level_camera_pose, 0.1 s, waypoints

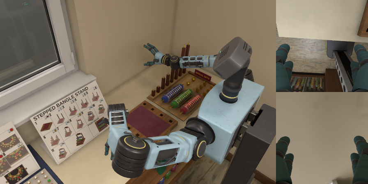R 61 901 1388, -76 14 63, 2 98 -20, 112, tips 19 -66 131, 19 66 131, -19 66 131, -19 -66 131. L -84 918 664, 0 100 0, 65 0 76, 112, tips 19 66 131, 19 -66 131, -19 -66 131, -19 66 131. Base. Camera 1174, 0 66 75, 100 0 0
R515725597424514563502598480112t500500500i500500500m500500500r500500500 L479729416500600500565500576112t500500500i500500500m500500500r500500500 B500500500

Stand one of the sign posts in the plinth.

R516710592407518531525595520112 L479730416500600500565500576112 B500501500
